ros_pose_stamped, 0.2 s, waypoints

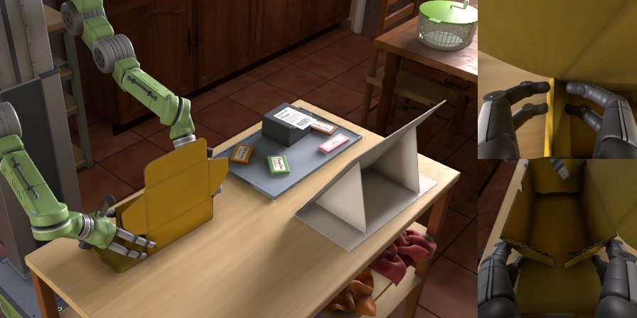R 561 -90 32, 3 76 -65, 100 -4 0, 126, tips 18 -74 146, 18 78 145, -18 67 147, -18 -66 147. L 619 113 53, 60 -17 -78, -6 -98 17, 21, tips 18 19 129, 18 -18 128, -18 -20 128, -18 19 128. Base. Camera 1498 -717 1068, -55 60 -59, 73 69 3
right_pose: {position: {x: 0.5606, y: -0.0899, z: 0.0316}, orientation: {x: -0.655, y: -0.627, z: -0.303, w: 0.292}}
right_gripper: {position: 0.1261}
right_thumb: {thumb_x: 0.0184, thumb_y: -0.0741, thumb_z: 0.1463}
right_index: {index_x: 0.0184, index_y: 0.0784, index_z: 0.1448}
right_middle: {middle_x: -0.0184, middle_y: 0.0666, middle_z: 0.1473}
right_ring: {ring_x: -0.0184, ring_y: -0.0656, ring_z: 0.1470}
left_pose: {position: {x: 0.6187, y: 0.1135, z: 0.0528}, orientation: {x: 0.943, y: 0.000, z: 0.321, w: 0.092}}
left_gripper: {position: 0.0211}
left_thumb: {thumb_x: 0.0180, thumb_y: 0.0193, thumb_z: 0.1290}
left_index: {index_x: 0.0184, index_y: -0.0178, index_z: 0.1278}
left_middle: {middle_x: -0.0184, middle_y: -0.0204, middle_z: 0.1285}
left_ring: {ring_x: -0.0184, ring_y: 0.0192, ring_z: 0.1282}
base: {forward: 0.0000, left: 0.0000, turn_left: 0.000}

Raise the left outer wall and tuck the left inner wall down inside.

right_pose: {position: {x: 0.5609, y: -0.0897, z: 0.0313}, orientation: {x: -0.655, y: -0.627, z: -0.303, w: 0.292}}
right_gripper: {position: 0.1212}
right_thumb: {thumb_x: 0.0183, thumb_y: -0.0715, thumb_z: 0.1472}
right_index: {index_x: 0.0184, index_y: 0.0758, index_z: 0.1460}
right_middle: {middle_x: -0.0184, middle_y: 0.0665, middle_z: 0.1474}
right_ring: {ring_x: -0.0184, ring_y: -0.0649, ring_z: 0.1469}
left_pose: {position: {x: 0.6187, y: 0.1130, z: 0.0419}, orientation: {x: 0.944, y: -0.013, z: 0.324, w: 0.054}}
left_gripper: {position: 0.0173}
left_thumb: {thumb_x: 0.0180, thumb_y: 0.0183, thumb_z: 0.1282}
left_index: {index_x: 0.0184, index_y: -0.0148, index_z: 0.1278}
left_middle: {middle_x: -0.0184, middle_y: -0.0162, middle_z: 0.1268}
left_ring: {ring_x: -0.0184, ring_y: 0.0153, ring_z: 0.1267}
